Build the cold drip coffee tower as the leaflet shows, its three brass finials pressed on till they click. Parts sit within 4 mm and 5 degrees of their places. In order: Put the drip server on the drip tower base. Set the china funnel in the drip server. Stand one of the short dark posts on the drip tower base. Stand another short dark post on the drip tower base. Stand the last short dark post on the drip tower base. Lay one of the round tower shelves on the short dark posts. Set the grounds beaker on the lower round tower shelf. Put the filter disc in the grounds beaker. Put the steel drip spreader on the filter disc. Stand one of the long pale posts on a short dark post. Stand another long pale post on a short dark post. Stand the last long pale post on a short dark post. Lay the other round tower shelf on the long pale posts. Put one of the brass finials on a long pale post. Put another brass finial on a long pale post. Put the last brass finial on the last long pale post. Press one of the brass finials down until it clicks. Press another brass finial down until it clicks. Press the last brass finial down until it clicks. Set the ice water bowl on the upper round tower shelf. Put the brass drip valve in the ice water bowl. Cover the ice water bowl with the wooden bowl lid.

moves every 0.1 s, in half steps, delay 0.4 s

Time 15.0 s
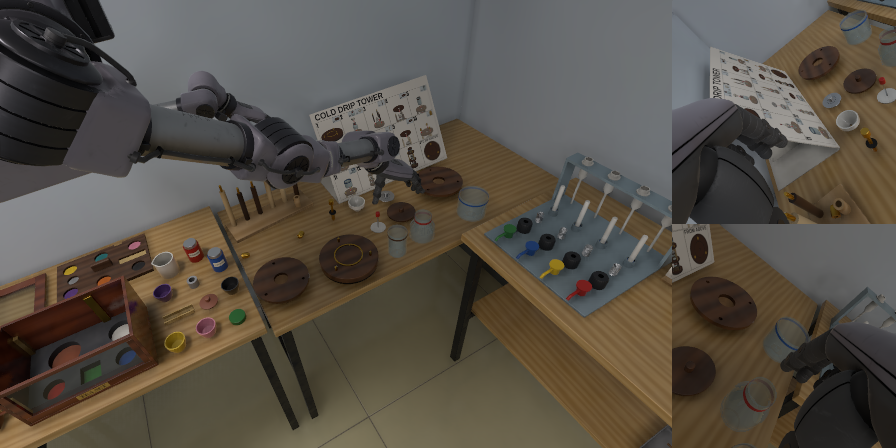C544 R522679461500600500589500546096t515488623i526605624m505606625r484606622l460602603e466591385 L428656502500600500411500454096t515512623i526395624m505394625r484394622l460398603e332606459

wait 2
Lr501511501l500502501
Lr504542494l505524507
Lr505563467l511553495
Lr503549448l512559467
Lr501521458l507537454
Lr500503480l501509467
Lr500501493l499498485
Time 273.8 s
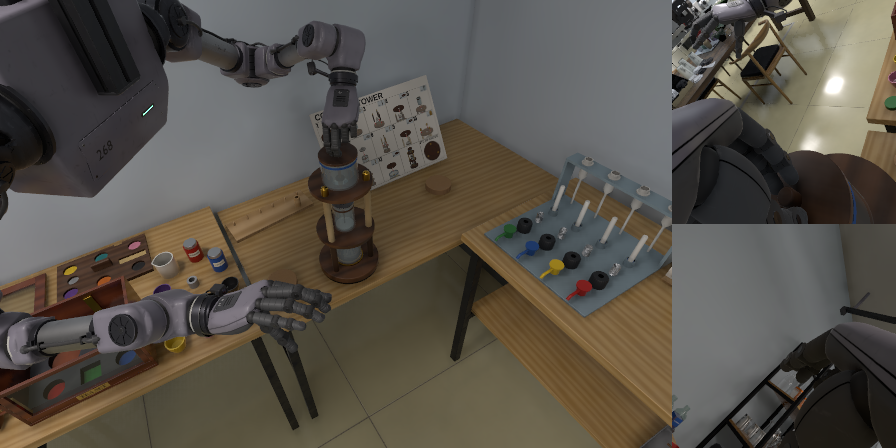C544 R474632330583549474553416509096t515488623i526605624m505606625r484606622l460602603e340628332 L487630448499600502522498598019t515470624i522436625m505436625r488459559l473461554e433605515

L559486590t500511500i501490500m500490500l500500501
L555488586
L543490567
L528494542
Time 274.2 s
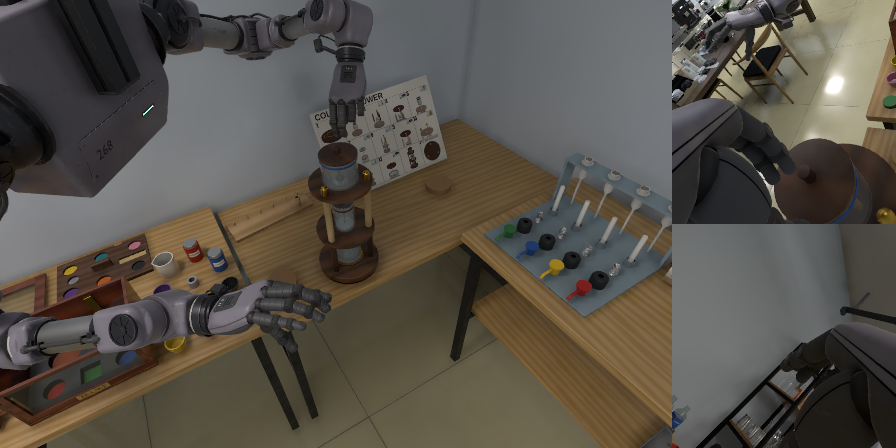C544 R474632330583549474553416509096t515488623i526605624m505606625r484606622l460602603e340628332 L493621458499600502522498598042t515481624i523424625m505424625r489460565l473463558e436590523

L512498519i500499500
hold
hold
hold
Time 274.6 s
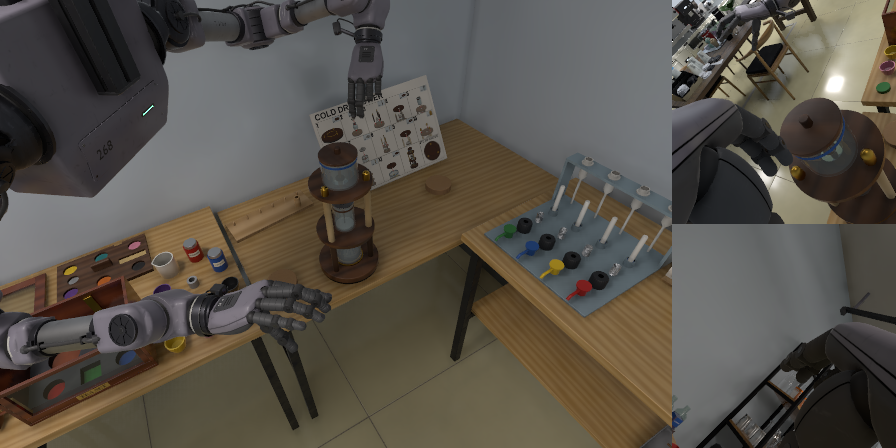C544 R474632330583549474553416509096t515488623i526605624m505606625r484606622l460602603e340628332 L504618475499600502521499598059t515490624i524416625m505416625r489460566l473462559e438584525

hold
hold
hold
hold
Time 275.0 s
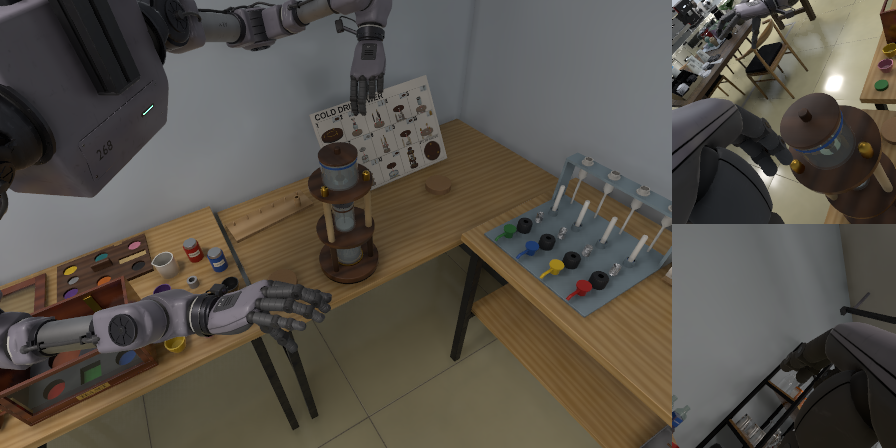C544 R474632330583549474553416509096t515488623i526605624m505606625r484606622l460602603e340628332 L504618476499600502522498598060t515491624i524416625m505416625r489460566l473462559e439584524

hold
hold
hold
hold
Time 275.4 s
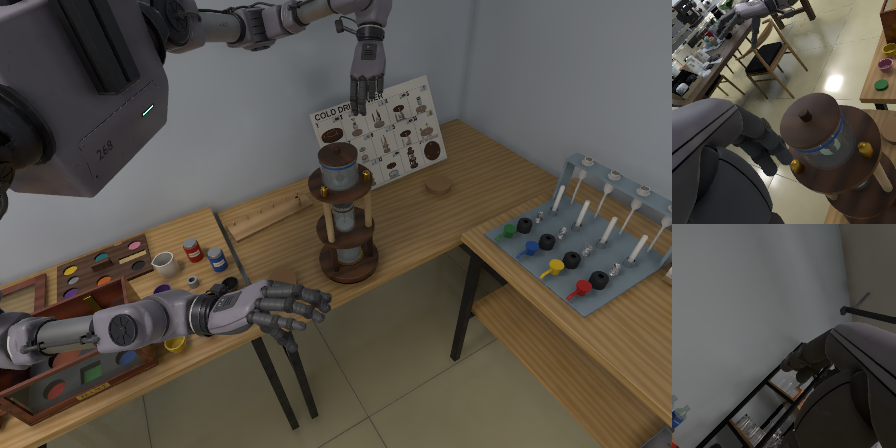C544 R474632330583549474553416509096t515488623i526605624m505606625r484606622l460602603e340628332 L504618476499600502522498598060t515491624i524416625m505416625r489460566l473462559e439584524

done
